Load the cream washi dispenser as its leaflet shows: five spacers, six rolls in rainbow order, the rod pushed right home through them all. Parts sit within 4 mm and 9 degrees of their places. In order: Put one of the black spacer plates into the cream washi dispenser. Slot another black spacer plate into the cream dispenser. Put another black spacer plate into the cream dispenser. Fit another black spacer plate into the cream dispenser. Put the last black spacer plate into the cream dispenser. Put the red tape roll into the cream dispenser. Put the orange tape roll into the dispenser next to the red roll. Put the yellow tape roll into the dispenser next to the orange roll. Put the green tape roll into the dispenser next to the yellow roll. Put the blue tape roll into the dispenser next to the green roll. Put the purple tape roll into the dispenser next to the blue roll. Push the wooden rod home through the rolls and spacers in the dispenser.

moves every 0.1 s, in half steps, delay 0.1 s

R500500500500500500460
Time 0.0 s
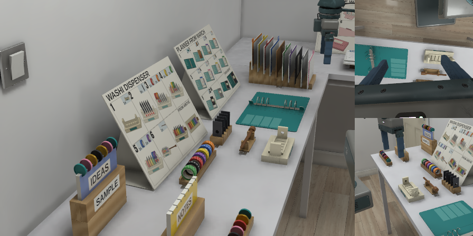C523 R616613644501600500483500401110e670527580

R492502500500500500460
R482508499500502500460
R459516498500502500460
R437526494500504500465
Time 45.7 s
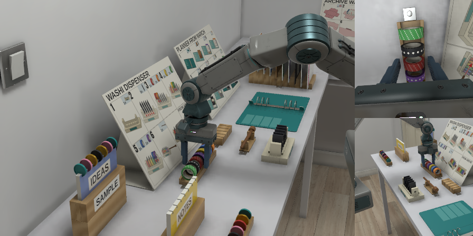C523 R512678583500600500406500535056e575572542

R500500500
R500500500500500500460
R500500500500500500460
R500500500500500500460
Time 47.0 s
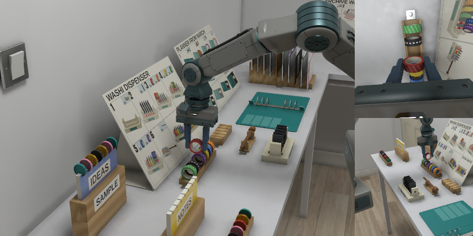C523 R514659583500600500406500535041e584561542

R587474532
R596492537
R598498537
R598500537
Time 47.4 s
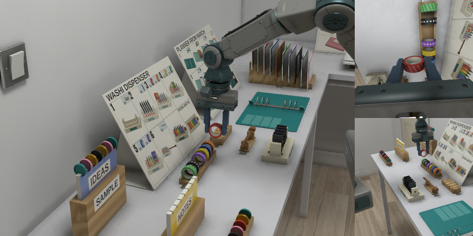C523 R532654590499600500406500535041e594549544

R598502537499498498500
R598502537e544462523
R600502538e544464523
R598500537
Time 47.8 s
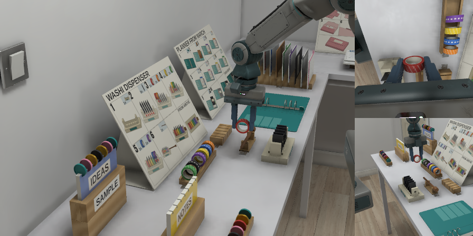C523 R553654598500600499406500534041e604541550

R592500536
R583502531
R566502523
R544500515
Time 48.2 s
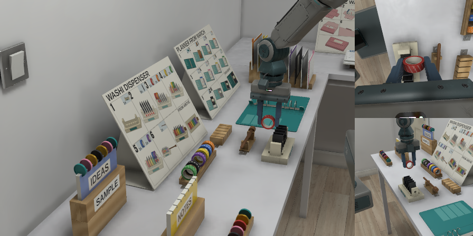C523 R571654605500600499406500534041e613534557

R522500510
hold
R502500500
R500500500
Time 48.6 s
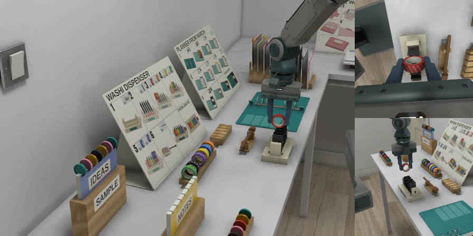C523 R576654607500600500406501534041e614533558

hold
R499504498
R496512491
R497522489
R496530491
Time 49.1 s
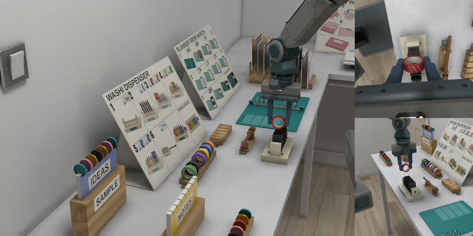C523 R575656606500600500406500534041e612534557

R499532496
R500528498
R500526500
R500530500
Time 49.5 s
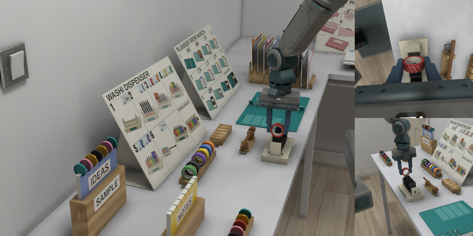C523 R575662605500600499406501534041e607537558

R500538500
R500546500
R500546500e460524511
R500536500
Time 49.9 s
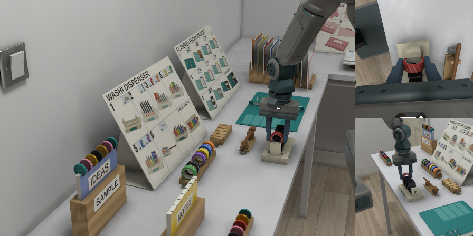C523 R575671605500600499406501534041e599541560

R502522500
R502512500
R500506500500500500511
hold
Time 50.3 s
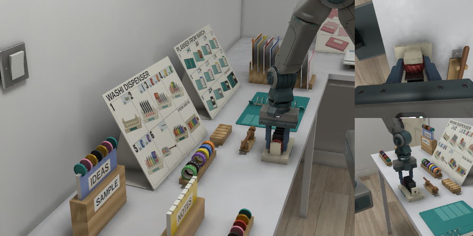C523 R575675605500600499406501534041e596543562

hold
hold
R500492500
R500484500
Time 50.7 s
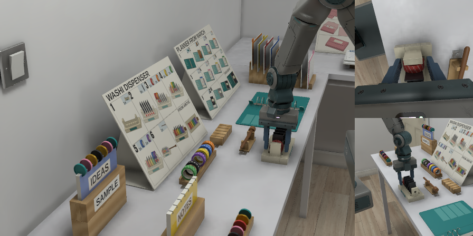C523 R575675605500600499406501534052e597543561

R500466500
R500444500
R487434501500500500504
R468438502
